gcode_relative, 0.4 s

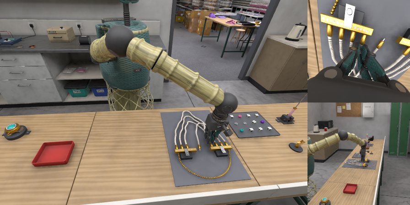R 848 111 42, -5 1 -100, -42 -91 1, 7. Base. Camera 1123 -372 625, -69 39 -61, 47 88 2

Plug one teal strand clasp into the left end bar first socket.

G91 G1 X-12.0 Y3.5 Z0.3 A0.0 B0.0 C0.0 S0.1
M100 (base) 0.4 0.0 -0.1
